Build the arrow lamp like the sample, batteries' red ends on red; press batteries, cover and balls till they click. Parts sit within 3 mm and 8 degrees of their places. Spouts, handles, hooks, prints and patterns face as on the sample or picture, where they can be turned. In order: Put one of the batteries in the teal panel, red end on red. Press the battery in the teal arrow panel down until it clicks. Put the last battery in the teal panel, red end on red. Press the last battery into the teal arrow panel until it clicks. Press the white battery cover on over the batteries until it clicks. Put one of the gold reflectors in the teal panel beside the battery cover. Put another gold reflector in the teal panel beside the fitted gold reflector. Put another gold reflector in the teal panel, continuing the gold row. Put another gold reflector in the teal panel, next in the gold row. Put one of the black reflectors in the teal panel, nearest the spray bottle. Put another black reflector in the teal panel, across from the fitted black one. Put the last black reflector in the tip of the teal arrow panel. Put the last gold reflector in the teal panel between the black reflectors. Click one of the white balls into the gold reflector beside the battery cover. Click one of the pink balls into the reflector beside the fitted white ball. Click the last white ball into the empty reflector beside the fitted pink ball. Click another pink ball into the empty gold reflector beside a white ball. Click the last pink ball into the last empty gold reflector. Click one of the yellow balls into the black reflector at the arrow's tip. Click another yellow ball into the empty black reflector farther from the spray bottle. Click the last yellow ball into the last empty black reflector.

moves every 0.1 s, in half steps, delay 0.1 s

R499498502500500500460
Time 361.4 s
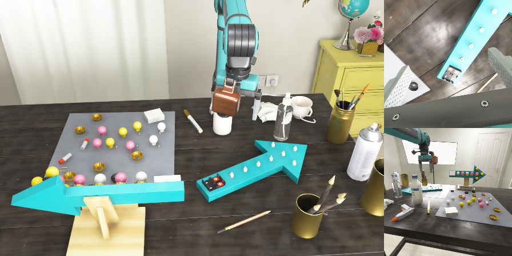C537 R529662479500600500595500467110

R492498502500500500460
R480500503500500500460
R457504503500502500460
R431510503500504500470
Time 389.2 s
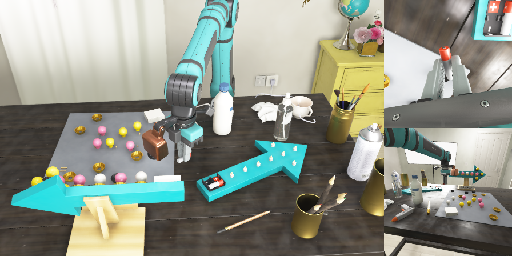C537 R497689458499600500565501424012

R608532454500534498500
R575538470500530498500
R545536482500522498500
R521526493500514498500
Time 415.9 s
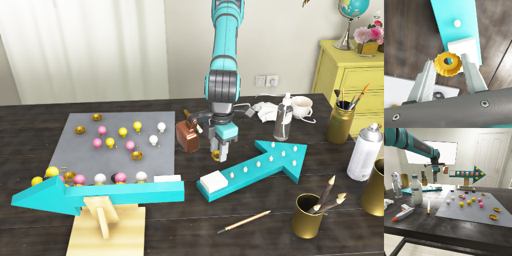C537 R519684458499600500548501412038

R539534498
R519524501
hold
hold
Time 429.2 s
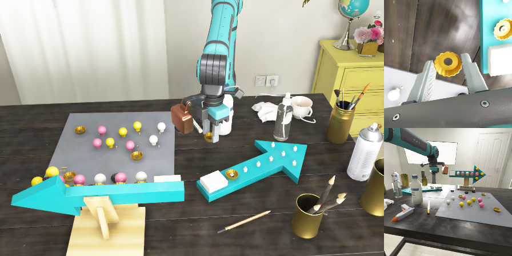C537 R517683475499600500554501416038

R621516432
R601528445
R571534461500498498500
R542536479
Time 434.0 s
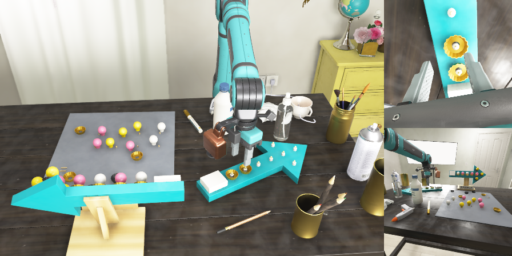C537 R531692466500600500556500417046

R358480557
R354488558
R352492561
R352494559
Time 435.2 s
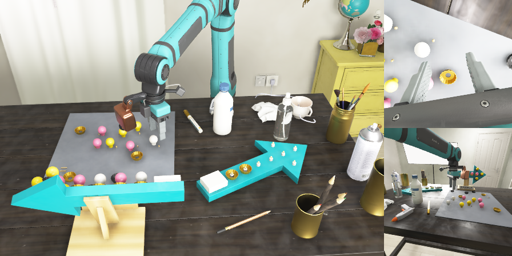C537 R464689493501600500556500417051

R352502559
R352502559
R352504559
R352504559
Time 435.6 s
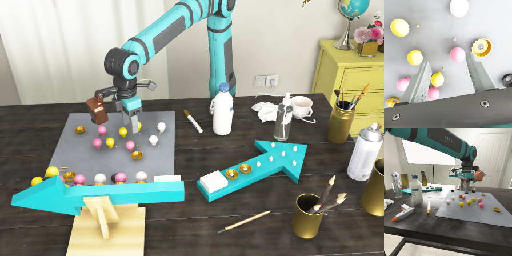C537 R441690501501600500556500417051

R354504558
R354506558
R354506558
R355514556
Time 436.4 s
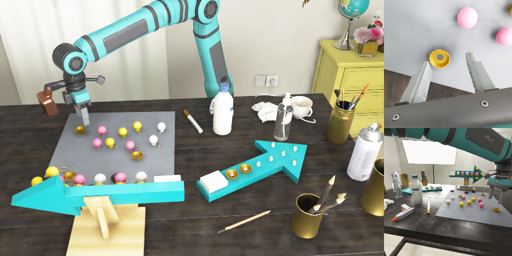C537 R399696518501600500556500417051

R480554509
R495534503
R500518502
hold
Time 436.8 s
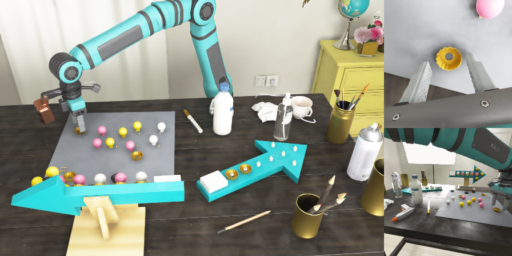C537 R396704519500600500556500417051

hold
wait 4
R506496500
hold
hold
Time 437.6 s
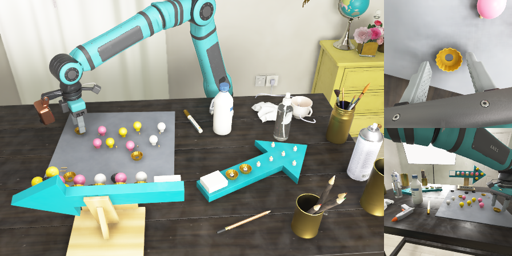C537 R397704519500600500556500417051

hold
hold
R502502500
R502508500
R502512500
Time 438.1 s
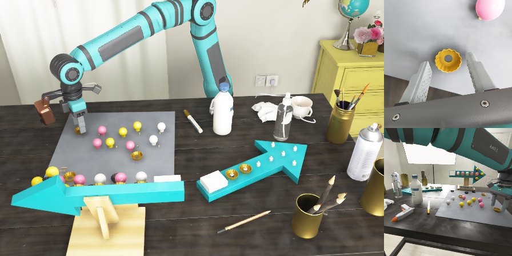C537 R397704518500600500556500417051

R502514501
R502510501
R502506501
hold
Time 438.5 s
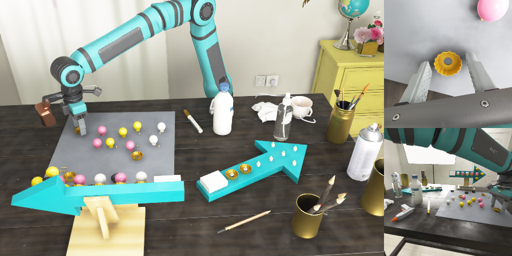C537 R397706518500600500556500417051

hold
hold
R502498501500500500485
hold
hold
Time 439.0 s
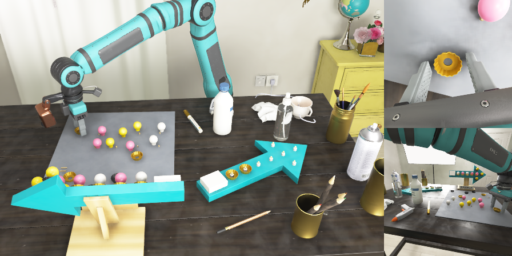C537 R397707518500600500556500417038

R502496501498500500497
hold
hold
R502498501500500500500
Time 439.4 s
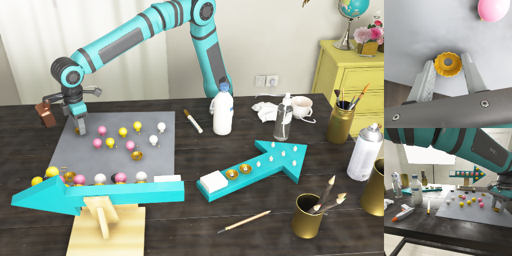C537 R397707518500600500556500417038

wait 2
R500484502
R502470501
R502442501
R510422499
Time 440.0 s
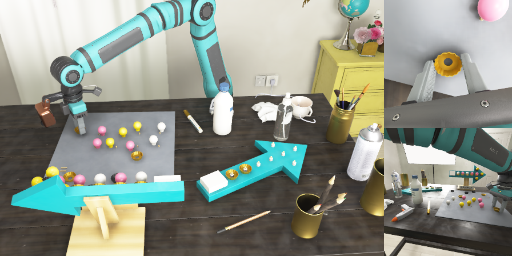C537 R397705519500600500556500417038

R541412490
R576416476
R613434465500502500500
R634454459
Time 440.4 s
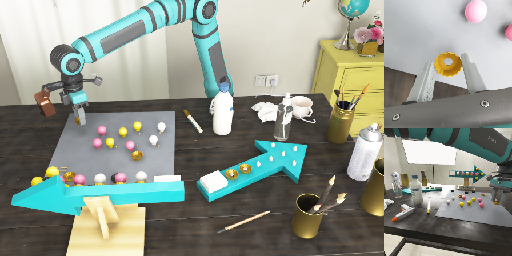C537 R403692516500600500556500417038

R644472457
R648480456500502500500
R650484455500504500500
R650486455
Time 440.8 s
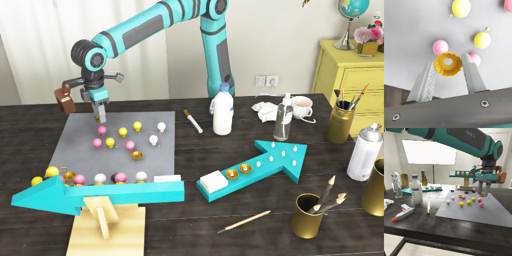C537 R424688510500600500555500417038

R650486455
R650488455500504498500
R650488455
R650488455500504498500
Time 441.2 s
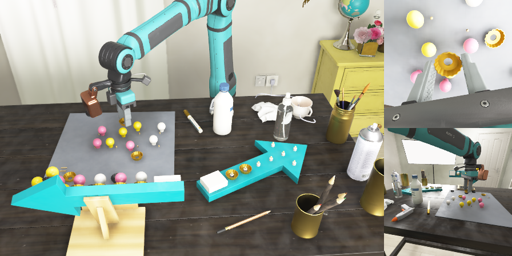C537 R444686503499600500554501416038

R650490455
R650490455500504498500
R650490455
R649492453500504498500
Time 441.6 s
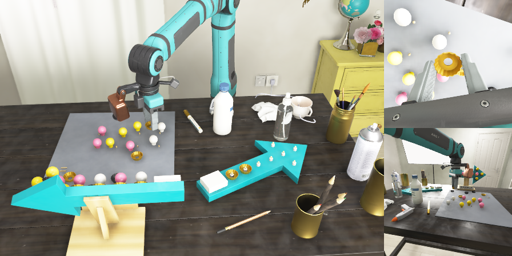C537 R470685495500600500552500415038

R650492455
R650492455498504500500
R650492455
R649494453
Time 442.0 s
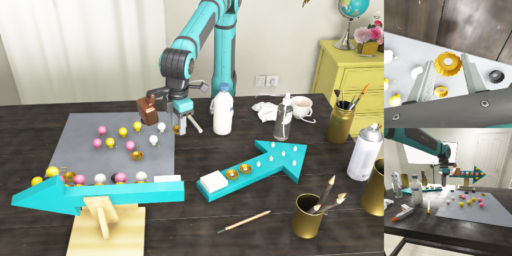C537 R492684488499600500551500414038

R649494453500504498500
R649496453
R649496453500504498500
R649498453
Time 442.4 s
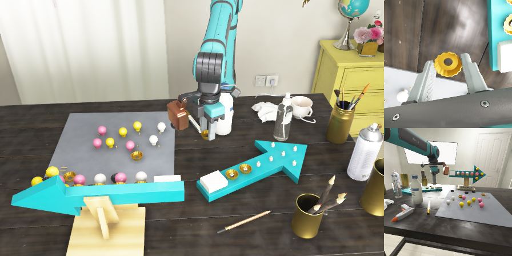C537 R515683480499600500549500413038

R647500454500504498500
R643504455
R628516461500504498500
R609528468
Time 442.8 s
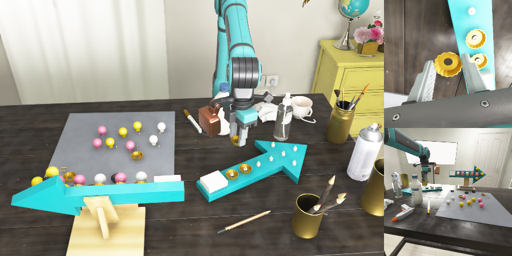C537 R538684473499600500548500412038

R575534479
R546534488
R521524495
hold
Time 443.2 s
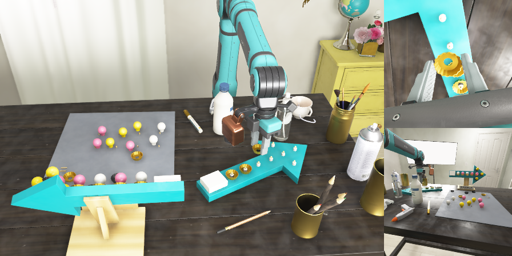C537 R550689469499600500547500412038

hold
R499500502
hold
R499498502
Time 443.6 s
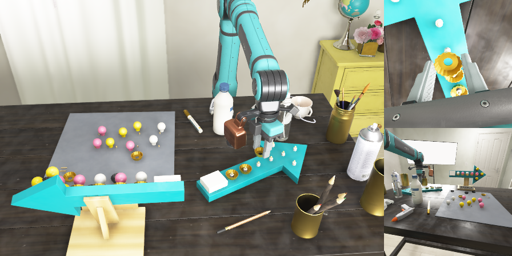C537 R550690469500600500547500412038

hold
hold
R497496503
hold
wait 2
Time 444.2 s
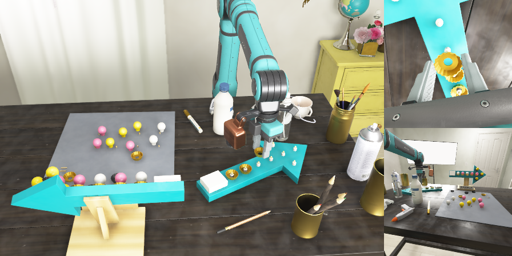C537 R550690469500600500547500412038

hold
R497510505
R497522505
R497534505
R499538502
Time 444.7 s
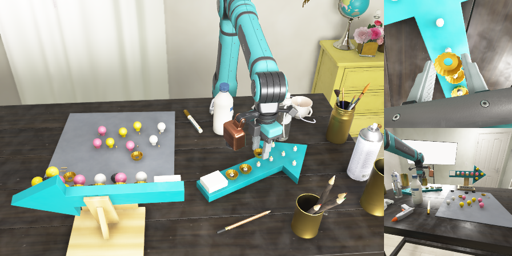C537 R550693469500600500547500412038

R499536502
R499532502
R499524502
R499516502
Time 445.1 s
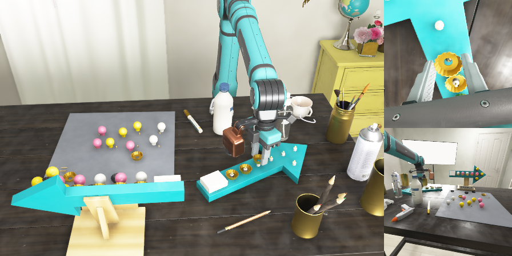C537 R550699469500600500547500412038

R499512502
R499510502
R499510502
R500510502
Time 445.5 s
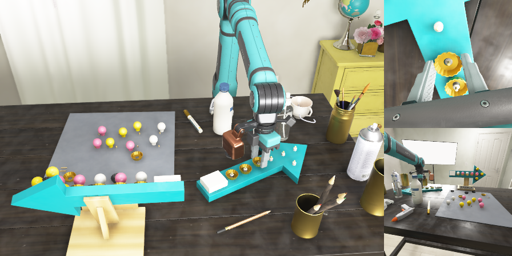C537 R550701469500600500547500412038

hold
hold
R499498502
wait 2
R499498502500500500508
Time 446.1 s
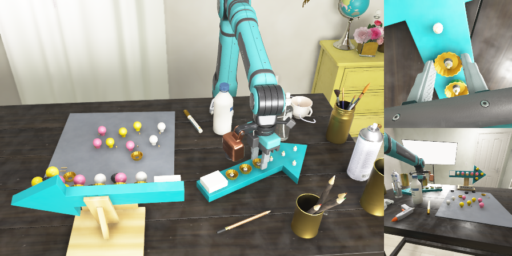C537 R550702469500600500547500412038

hold
hold
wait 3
R499484502
R496470501
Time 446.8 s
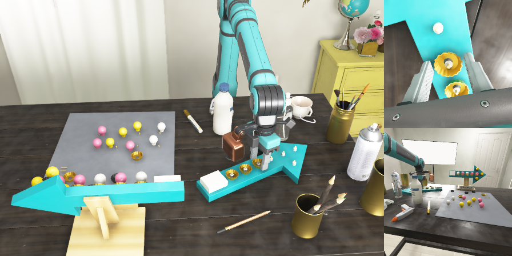C537 R550702469500600500547500412046

R486448502
R467436500
R429436498
R393448494500500500505
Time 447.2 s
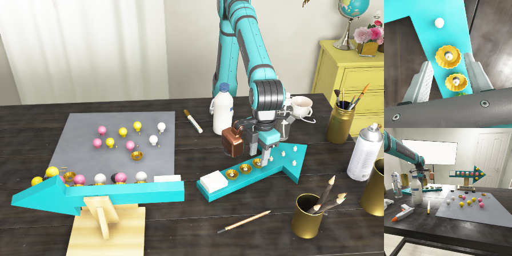C537 R547695469500600500547500412046

R366466493
R353478492
R349488491
R347490492
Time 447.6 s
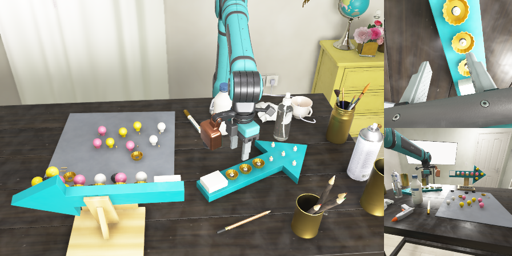C537 R528690468500600500547500412051

R345494492
R345494492
R345496492
R347496490
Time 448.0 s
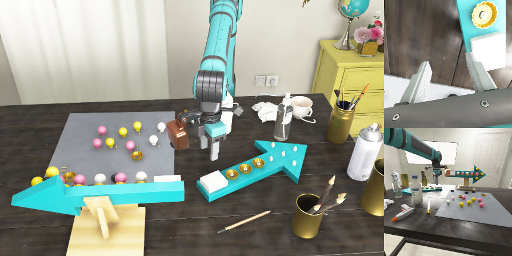C537 R504689466500600500547500412051

R347498490
R347500490
R345500490
R345498492
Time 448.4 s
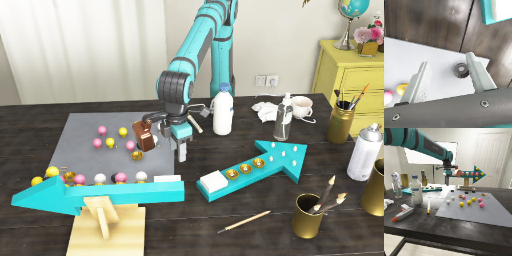C537 R484689465500600500547500412051

R347500492
R347500492
R347502492
R347502492
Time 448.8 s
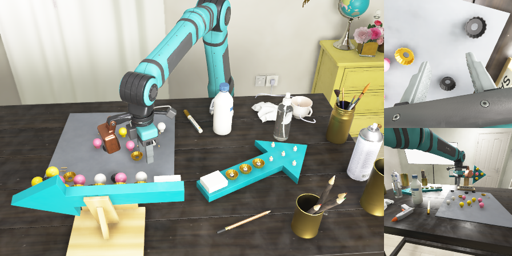C537 R457689463500600500547500412051

R349502489
R349504489
R349504489
R349508491
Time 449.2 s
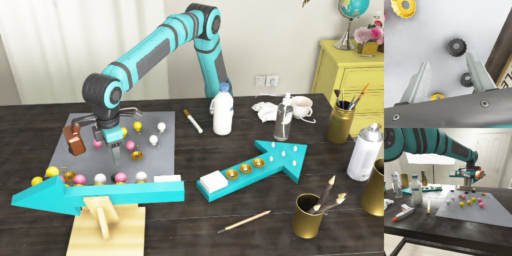C537 R433690461500600500547500412051

R352516493
R360526493
R387546494
R420560496
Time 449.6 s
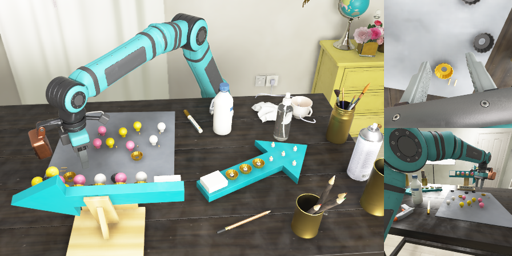C537 R410693460500600500547500412051

R456560499
R482552501
R496532501
hold
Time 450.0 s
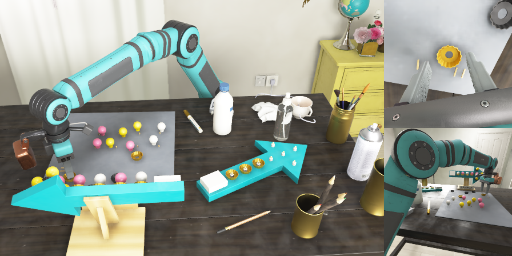C537 R403702459500600500547500412051

hold
hold
hold
hold
hold
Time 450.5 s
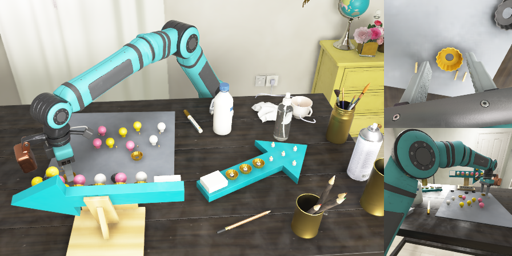C537 R403704459500600500547500412051

hold
R504496499
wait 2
R504502501
R504508501
R504512499
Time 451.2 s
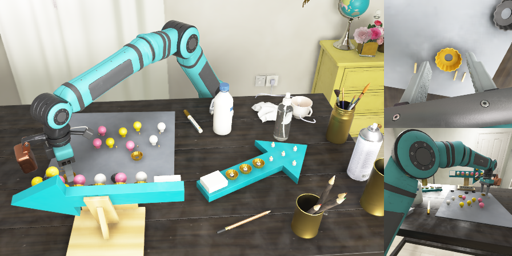C537 R403704459500600500547500412051

R504512499
R502510500
hold
hold
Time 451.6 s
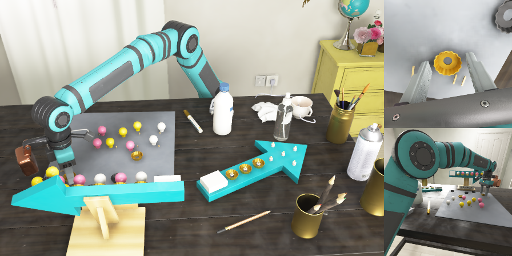C537 R403707459500600500547500412051

R502498501
hold
hold
R502496501500500500485
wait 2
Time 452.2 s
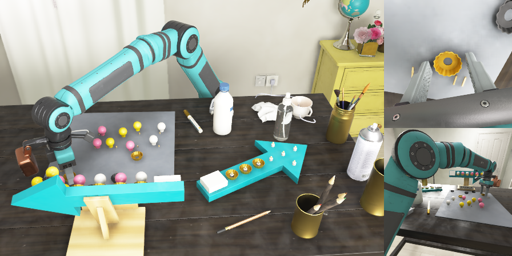C537 R403707459500600500547500412038

R502498501500500500496
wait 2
R502484501
R502470501
R504444501
